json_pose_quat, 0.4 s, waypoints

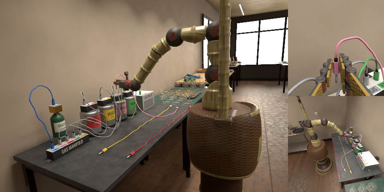R 816 -93 1068, 90 -43 -1, -43 -90 0, 16. Base. Camera -141 1105 1265, 50 -84 -21, -87 -50 -6
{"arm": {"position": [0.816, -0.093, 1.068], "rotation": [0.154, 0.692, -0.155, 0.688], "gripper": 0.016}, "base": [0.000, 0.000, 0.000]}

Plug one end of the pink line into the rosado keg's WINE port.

{"arm": {"position": [0.816, -0.094, 1.042], "rotation": [0.153, 0.693, -0.154, 0.688], "gripper": 0.000}}
